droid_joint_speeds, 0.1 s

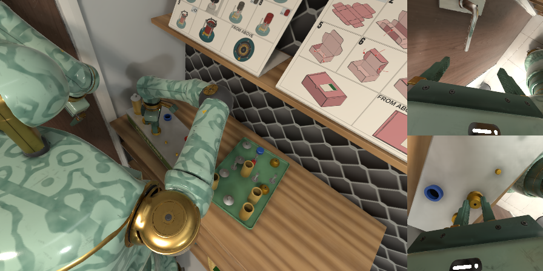R joints 108 3 -113 82 126 -82 171, 484 26 104, 0 0 -100, -95 -30 0, 26. L joints 159 20 -131 138 155 -108 103, 310 251 283, 2 67 -74, -25 -72 -65, 110. Torso joints 292. Base. Camera -32 -308 772, 63 15 -76, 32 -94 8

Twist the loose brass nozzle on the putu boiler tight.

[0.26, -0.10, -0.38, 0.04, 0.24, 0.45, -0.11, 0.85, -0.01, -0.04, 0.01, -0.05, 0.03, -0.01, -0.01, 0.00, -0.002, 0.000, 0.000, 0.00]
